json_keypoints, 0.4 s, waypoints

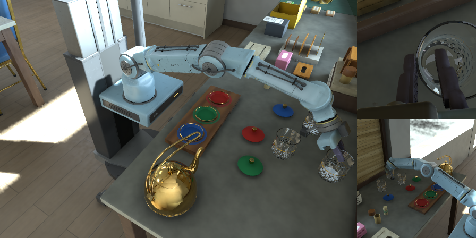R 898 -52 74, 68 -22 -70, -19 -97 12, 20. Camera 721 -728 660, -38 63 -68, 85 52 1
{"arm": {"points": [815.4, -25.5, 157.2, 901.3, -32.3, 71.3, 893.8, -71.3, 76.1]}}

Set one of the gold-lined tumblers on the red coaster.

{"arm": {"points": [814.1, -25.2, 157.2, 898.1, -41.7, 72.5, 894.3, -61.2, 74.9]}}
